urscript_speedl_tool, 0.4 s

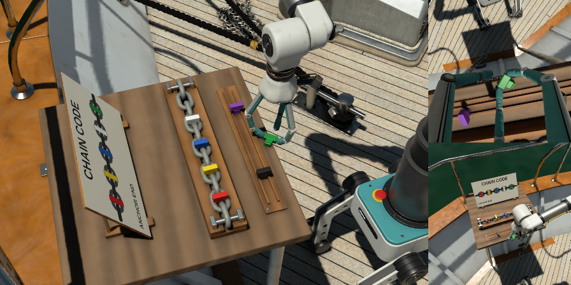R 124 1095 875, -1 100 -1, -45 -1 -89, 34, tips 0 -21 199, 21 11 200, -22 12 199. Base. Camera 1928, -1 79 61, 100 1 0

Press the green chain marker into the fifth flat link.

speedl(in_tool([0.000, 0.000, 0.000, 0.00, 0.00, 0.00]), a=5)
rq_move(249)
set_thumb([0.000, 0.056, -0.021])
set_index([-0.075, -0.043, -0.033])
set_middle([0.074, -0.042, -0.032])
set_base([0.000, 0.000, 0.000])
